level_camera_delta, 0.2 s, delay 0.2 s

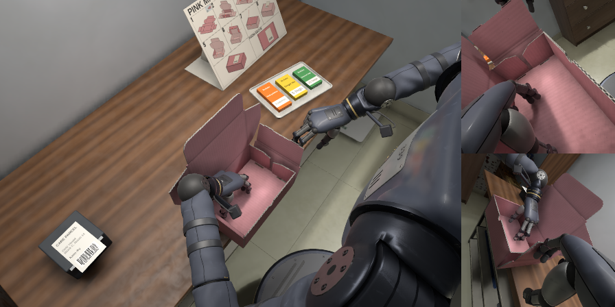R 206 747 532, -29 96 -5, -94 -29 -20, 53, tips 15 13 124, 23 80 126, 6 81 125, -10 41 66, -21 39 60. L 0 851 415, 9 99 -5, -61 2 -79, 83, tips 15 4 124, 24 -95 125, 7 -94 124, -10 -40 64, -22 -39 58. Base. Camera 1648, -1 83 56, 100 2 0

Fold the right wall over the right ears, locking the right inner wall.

R473490509505471487484t500502500i500499500m500499500r500500500l500500500 L499513495497500499498t501497501i500500500m499500501r500500501l501500499 B500500500
